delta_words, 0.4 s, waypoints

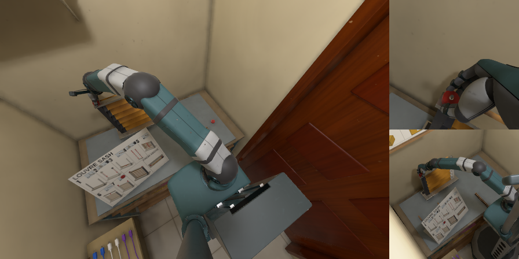R -557 551 505, -31 93 -19, -52 0 85, 22, tips 16 29 124, 23 65 126, 4 66 124. Base. Camera 1694, 0 86 51, 100 0 0

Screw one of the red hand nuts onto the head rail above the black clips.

R left 1 away 1 tipaway 13 ccw 23 tipright 14 open 15t499490500i498510500m499509500 B500500500
